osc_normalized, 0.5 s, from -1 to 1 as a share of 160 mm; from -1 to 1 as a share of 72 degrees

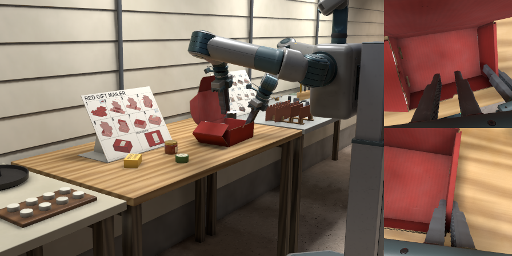R 534 -128 49, 44 1 -90, 1 -100 0, 9. L 572 27 154, 1 -26 -97, 1 -97 26, 26. Base. Camera -547 1949 534, 55 -81 -21, -82 -57 0

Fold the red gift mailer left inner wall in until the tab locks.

[0.000, 0.004, 0.000, 0.000, 0.000, 0.000, 1.00, -0.139, 0.783, -0.105, -0.241, -0.003, 0.006, 0.00, 0.000, 0.000, 0.000]
